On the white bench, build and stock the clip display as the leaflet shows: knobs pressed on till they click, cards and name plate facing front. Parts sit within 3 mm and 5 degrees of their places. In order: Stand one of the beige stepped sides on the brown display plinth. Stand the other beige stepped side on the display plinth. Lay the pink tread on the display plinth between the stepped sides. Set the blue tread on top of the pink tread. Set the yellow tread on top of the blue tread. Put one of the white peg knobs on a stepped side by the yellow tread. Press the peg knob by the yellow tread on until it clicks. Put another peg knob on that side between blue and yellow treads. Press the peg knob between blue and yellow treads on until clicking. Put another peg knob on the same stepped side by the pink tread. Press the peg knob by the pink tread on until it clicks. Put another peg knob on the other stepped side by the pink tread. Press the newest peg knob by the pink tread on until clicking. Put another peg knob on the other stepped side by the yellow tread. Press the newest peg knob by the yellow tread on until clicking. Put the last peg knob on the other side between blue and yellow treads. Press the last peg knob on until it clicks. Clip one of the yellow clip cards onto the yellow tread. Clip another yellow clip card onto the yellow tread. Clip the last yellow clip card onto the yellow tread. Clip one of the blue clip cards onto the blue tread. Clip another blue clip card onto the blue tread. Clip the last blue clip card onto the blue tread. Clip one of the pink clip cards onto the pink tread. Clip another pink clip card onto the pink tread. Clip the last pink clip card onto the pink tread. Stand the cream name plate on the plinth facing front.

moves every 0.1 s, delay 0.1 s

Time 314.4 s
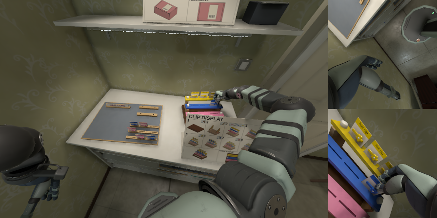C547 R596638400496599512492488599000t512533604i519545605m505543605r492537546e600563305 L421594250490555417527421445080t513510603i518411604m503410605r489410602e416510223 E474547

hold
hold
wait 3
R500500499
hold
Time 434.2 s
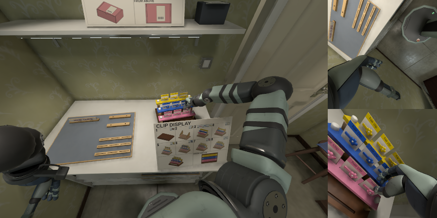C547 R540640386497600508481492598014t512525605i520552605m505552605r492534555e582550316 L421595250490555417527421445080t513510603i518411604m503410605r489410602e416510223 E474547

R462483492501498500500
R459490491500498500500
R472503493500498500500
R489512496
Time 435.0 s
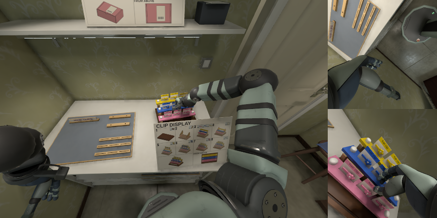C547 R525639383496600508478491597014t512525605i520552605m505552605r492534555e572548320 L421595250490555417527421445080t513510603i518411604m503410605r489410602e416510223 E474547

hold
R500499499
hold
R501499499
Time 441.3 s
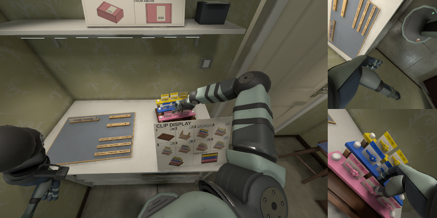C548 R525643383496600507478492597014t512525605i520552605m505552605r492534555e572549320 L421595250490555417527421445080t513510603i518411604m503410605r489410602e416510223 E474547

R506463512499500499500e504485492
R510458519498500499500
R512456525
R515462532498501499500
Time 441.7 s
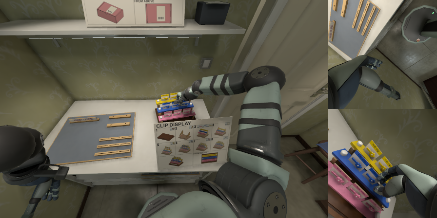C547 R528626390497600506478494597014t512525605i520552605m505552605r492534555e574542317 L421595250490555417527421445080t513510603i518411604m503410605r489410602e416510223 E474547

R517472537497501499500
R517488539497500499500
R516503537498500499500
R510512523499500500500
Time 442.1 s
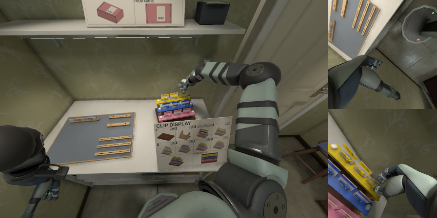C547 R536617407498600501479498598014t512525605i520552605m505552605r492534555e565546322 L421595250490555417527421445080t513510603i518411604m503410605r489410602e416510224 E474547

R504515507500500500500
R501510499
hold
hold
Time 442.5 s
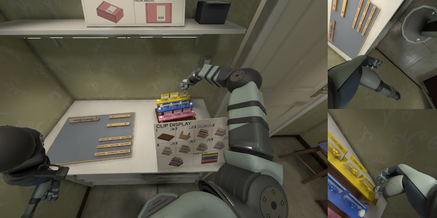C548 R538623411498600500478499598014t512525605i520552605m505552605r492534555e564549323 L421595250490555417527421445080t513510603i518411604m503410605r489410602e416510223 E474547

hold
hold
hold
hold
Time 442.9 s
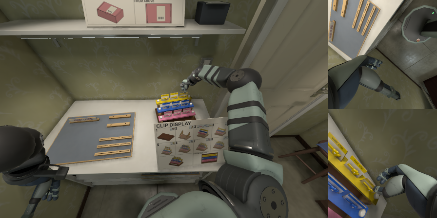C548 R538623411498600501479499598014t512525605i520552605m505552605r492534555e564549323 L421595250490555417527421445080t513510603i518411604m503410605r489410602e416510223 E474547

hold
R500498497
hold
hold
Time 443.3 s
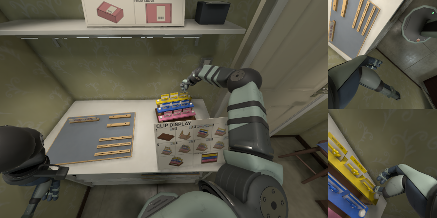C547 R538622411498600501479499598014t512525605i520552605m505552605r492534555e564549323 L421595250490555417527421445080t513510603i518411604m503410605r489410602e416510223 E474547

hold
R499505498
R498512498
R499513498500499501500
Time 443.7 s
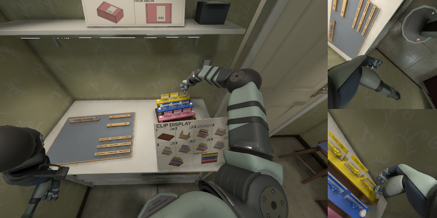C547 R537625411498600501479499598014t512525605i520552605m505552605r492534555e564550324 L421595250490555417527421445080t513510603i518411604m503410605r489410602e416510223 E474547

R499511498
R500506498500500500500
hold
hold
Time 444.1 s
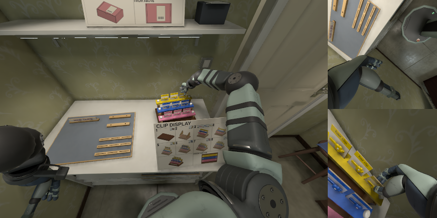C548 R537629410498600500478499598014t512525605i520552605m505552605r492534555e564552324 L421595250490555417527421445080t513510603i518411604m503410605r489410602e416510223 E474547

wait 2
R499499501
R498499503
R498499503
R498498502
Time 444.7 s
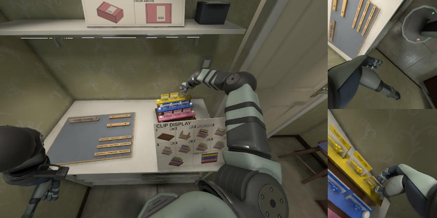C548 R537629412498600500478499598014t512525605i520552605m505552605r492534555e563553325 L421595250490555417527421445080t513510603i518411604m503410605r489410602e416510223 E474547

R499498502
R499499502
hold
R499499500
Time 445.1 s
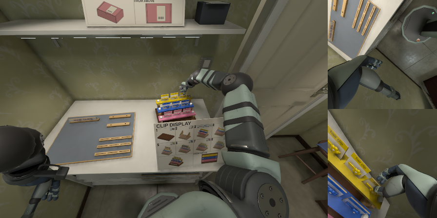C548 R537629413498600500478499598014t512525605i520552605m505552605r492534555e561554325 L421595250490555417527421445080t513510603i518411604m503410605r489410602e416510223 E474547

hold
hold
hold
hold
hold
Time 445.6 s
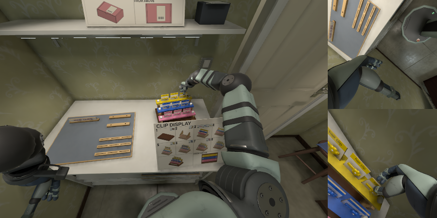C548 R537629414498600500478499598014t512525605i520552605m505552605r492534555e561554325 L421595250490555417527421445080t513510603i518411604m503410605r489410602e416510223 E474547

R500498499
R500498500
R499499500
hold
R499499499
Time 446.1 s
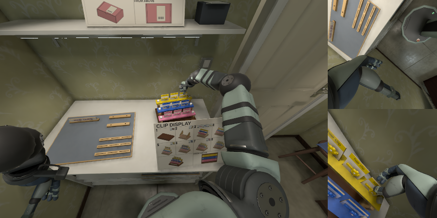C548 R536628414498600500478499598014t512525605i520552605m505552605r492534555e561555326 L421595250490555417527421445080t513510603i518411604m503410605r489410602e416510223 E474547

hold
R500499499
hold
hold
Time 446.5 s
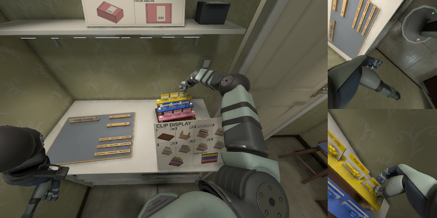C548 R537629415498600500478499598014t512525605i520552605m505552605r492534555e560555326 L421595250490555417527421445080t513510603i518411604m503410605r489410602e416510223 E474547

hold
hold
R500498496
R500497494
R501489495
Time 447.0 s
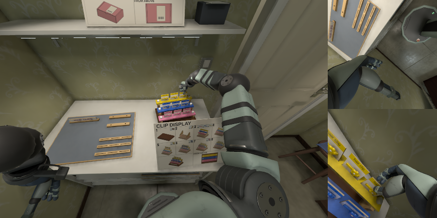C548 R537628414498600500478499598014t512525605i520552605m505552605r492534555e561554325 L421595250490555417527421445080t513510603i518411604m503410605r489410602e416510223 E474547

R499479496
R487476495
R473479493
R461484491
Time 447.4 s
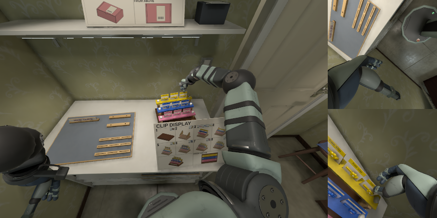C548 R533621412498600500478499598014t512525605i520552605m505552605r492534555e559548324 L421595250490555417527421445080t513510603i518411604m503410605r489410602e416510223 E474547

R458492490
R473504493
R490513496
R500511498
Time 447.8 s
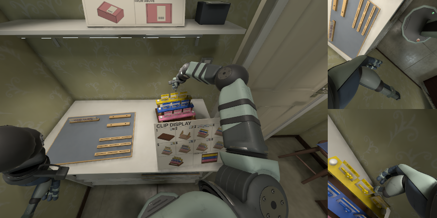C547 R520620410498600500478499598014t512525605i520552605m505552605r492534555e554548325 L422595250490555417527421445080t513510603i518411604m503410605r489410602e417510223 E474547

hold
hold
hold
hold
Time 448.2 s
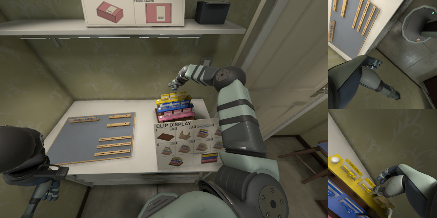C548 R519622410498600500478499598014t512525605i520552605m505552605r492534555e553548325 L421595250490555417527421445080t513510603i518411604m503410605r489410602e416510223 E474547

R499506499
R500514499
R500515499
R500512498
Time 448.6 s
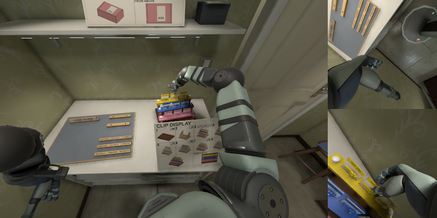C547 R519626410498600500478499598014t512525605i520552605m505552605r492534555e553551326 L422595250490555417527421445080t513510603i518411604m503410605r489410602e416510223 E474547

R500507498
hold
hold
hold
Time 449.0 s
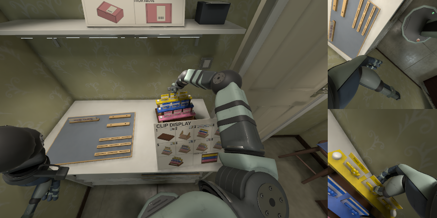C547 R519629410498600500478499598014t512525605i520552605m505552605r492534555e553552326 L422595250490555417527421445080t513510603i518411604m503410605r489410602e416510223 E474547

hold
R500499497e501503501
R501499495e503502500
R501499494e503501500
R501498495
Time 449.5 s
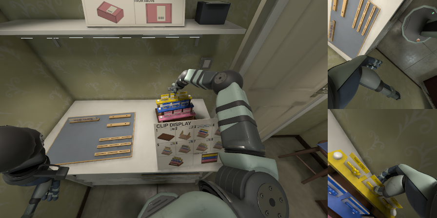C548 R520628409498600500478499598014t512525605i520552605m505552605r492534555e554552326 L422595250490555417527421445080t513510603i518411604m503410605r489410602e416510223 E474547

R500498495
R500499495
R501499495
R501499494
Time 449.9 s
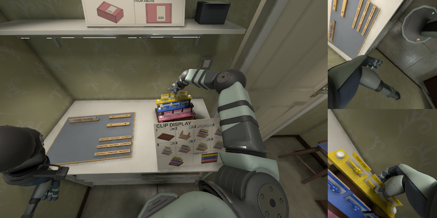C548 R520628407498600500478499598014t512525605i520552605m505552605r492534555e556551325 L421595250490555417527421445080t513510603i518411604m503410605r489410602e416510223 E474547

R501499495
R501499496
R500499498
R499499502
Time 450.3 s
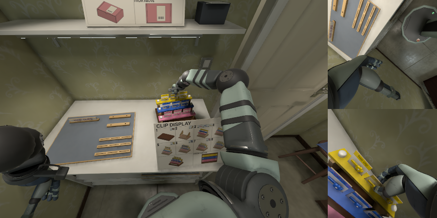C547 R520628406498600500478499598014t512525605i520552605m505552605r492534555e557550325 L421595250490555417527421445080t513510603i518411604m503410605r489410602e416510223 E474547

R498499503
R498499503
R499499503
R499499502
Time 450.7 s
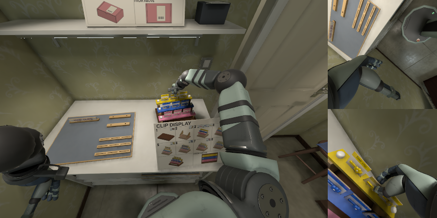C548 R520628408498600500478499598014t512525605i520552605m505552605r492534555e555551326 L421595250490555417527421445080t513510603i518411604m503410605r489410602e416510223 E474547

R499499502
R499499501
R500499501
hold
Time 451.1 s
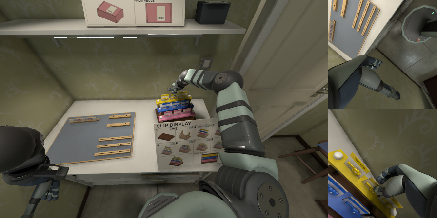C548 R519628409498600500478499598014t512525605i520552605m505552605r492534555e554552326 L422595250490555417527421445080t513510603i518411604m503410605r489410602e416510223 E474547

R500499499
hold
hold
hold
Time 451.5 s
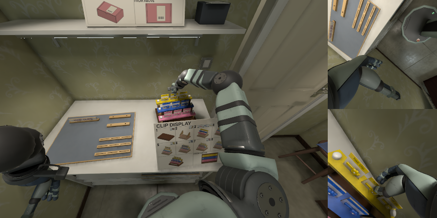C548 R519628410498600500478499598014t512525605i520552605m505552605r492534555e553552326 L422595250490555417527421445080t513510603i518411604m503410605r489410602e416510223 E474547

hold
R500499499
R499499500
R499499500
hold
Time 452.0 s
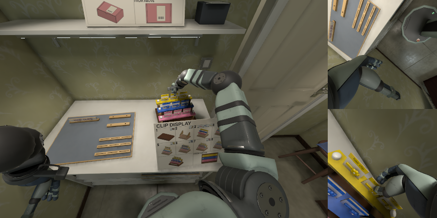C548 R519629410498600500478499598014t512525605i520552605m505552605r492534555e553553326 L421595250490555417527421445080t513510603i518411604m503410605r489410602e416510223 E474547

R500499500
hold
hold
R500498499
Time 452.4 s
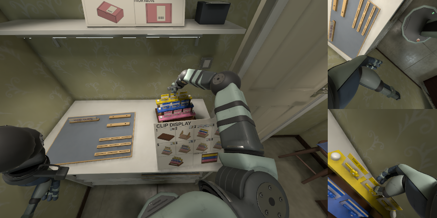C548 R519629411498600500478499598014t512525605i520552605m505552605r492534555e553553326 L422595250490555417527421445080t513510603i518411604m503410605r489410602e416510223 E474547

hold
hold
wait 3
R501499496
R501498494
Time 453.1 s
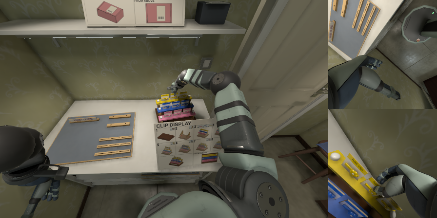C548 R519628411498600500478499598014t512525605i520552605m505552605r492534555e553553326 L422595250490555417527421445080t513510603i518411604m503410605r489410602e416510223 E474547

R501489495
R501481495501501500500
R503483487504501501500
R506492476509500501500
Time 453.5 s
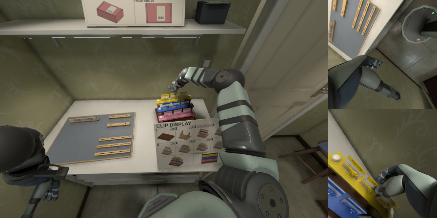C548 R520623409497600502479498598014t512525605i520552605m505552605r492534555e557548324 L422595250490555417527421445080t513510603i518411604m503410605r489410602e416510223 E474547

R508503467513500502500
R507511465513500503500
R504517477508500502500
R500518491503500501500
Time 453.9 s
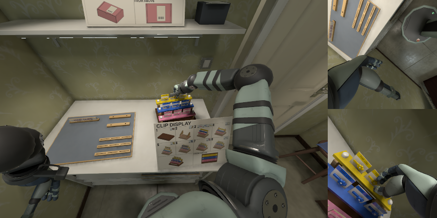C547 R522626397494598519479480596014t512525605i520552605m505552605r492534555e570545320 L421595250490555417527421445080t513510603i518411604m503410605r489410602e416510223 E474547

R498512498
hold
hold
hold
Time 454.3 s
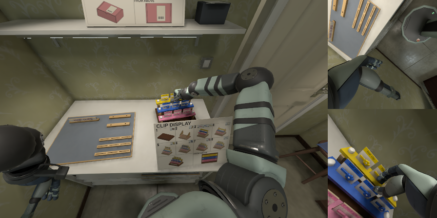C548 R522630396494598520480479596014t512525605i520552605m505552605r492534555e570547320 L421595250490555417527421445080t513510603i518411604m503410605r489410602e416510223 E474547

hold
hold
hold
hold
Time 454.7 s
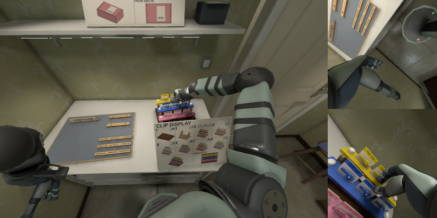C547 R522630396494598520480479596014t512525605i520552605m505552605r492534555e570547321 L421595250490555417527421445080t513510603i518411604m503410605r489410602e416510223 E474547

hold
hold
R500506499501500500500
R500513499501499500500
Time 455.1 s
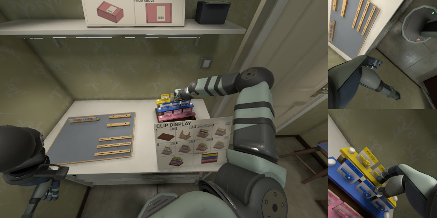C547 R522630396494598520480479596014t512525605i520552605m505552605r492534555e569548321 L421595250490555417527421445080t513510603i518411604m503410605r489410602e416510223 E474547

R500515499
R499512499
R499507499
hold
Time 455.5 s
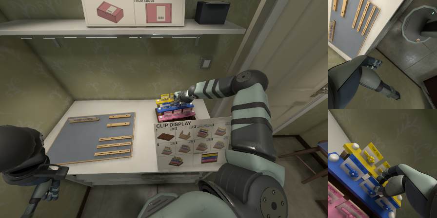C548 R522637396494598520479479595014t512525605i520552605m505552605r492534555e568551322 L421595250490555417527421445080t513510603i518411604m503410605r489410602e416510223 E474547

hold
hold
hold
hold
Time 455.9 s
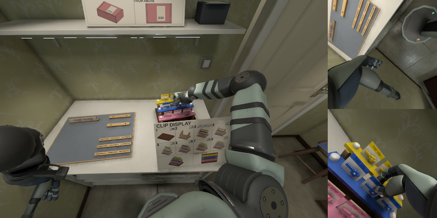C547 R522637396494598521479479595014t512525605i520552605m505552605r492534555e568551322 L421595250490555417527421445080t513510603i518411604m503410605r489410602e416510223 E474547

hold
R500499497
R501499495
R501499495
R501499495
R501499495
